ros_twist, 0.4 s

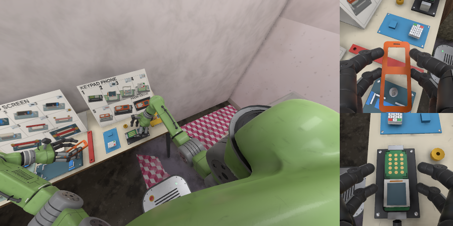R 494 14 57, 1 64 -76, 100 0 1, 62, tips 18 -39 140, 18 39 140, -18 39 140, -18 -39 140. L 509 330 110, 24 -65 -72, -94 -34 0, 37, tips 18 27 147, 18 -27 147, -18 -29 147, -18 29 147. Base. Camera 98 -31 717, 52 -26 -81, -45 -89 0

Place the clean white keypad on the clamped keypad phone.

right_twist: {linear: {x: 0.001, y: 0.062, z: 0.049}, angular: {x: 0.05, y: 0.00, z: -0.02}}
right_gripper: {position: 0.049}
right_thumb: {thumb_x: 0.000, thumb_y: 0.011, thumb_z: -0.015}
right_index: {index_x: 0.000, index_y: -0.020, index_z: -0.021}
right_middle: {middle_x: 0.000, middle_y: -0.017, middle_z: -0.021}
right_ring: {ring_x: 0.000, ring_y: 0.019, ring_z: -0.021}
left_twist: {linear: {x: 0.000, y: 0.000, z: 0.000}, angular: {x: 0.00, y: 0.00, z: 0.00}}
left_gripper: {position: 0.038}
left_thumb: {thumb_x: 0.000, thumb_y: 0.000, thumb_z: 0.000}
left_index: {index_x: 0.000, index_y: 0.000, index_z: 0.000}
left_middle: {middle_x: 0.000, middle_y: 0.000, middle_z: 0.000}
left_ring: {ring_x: 0.000, ring_y: 0.000, ring_z: 0.000}
cmd_vel: {linear: {x: 0.000, y: 0.000}, angular: {z: 0.000}}
